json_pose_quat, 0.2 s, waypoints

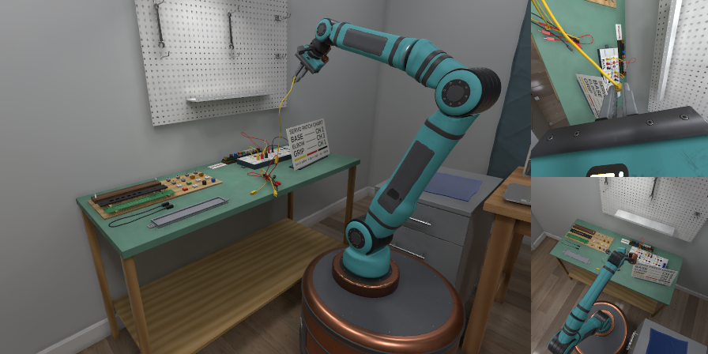R 471 -41 1203, 68 3 -73, 72 16 68, 10. Base. Camera -418 1000 1252, 68 -65 -34, -70 -72 -2
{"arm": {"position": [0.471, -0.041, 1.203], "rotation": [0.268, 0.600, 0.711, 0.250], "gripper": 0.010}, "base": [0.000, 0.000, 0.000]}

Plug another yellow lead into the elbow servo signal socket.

{"arm": {"position": [0.491, -0.027, 1.213], "rotation": [0.249, 0.612, 0.708, 0.249], "gripper": 0.007}}
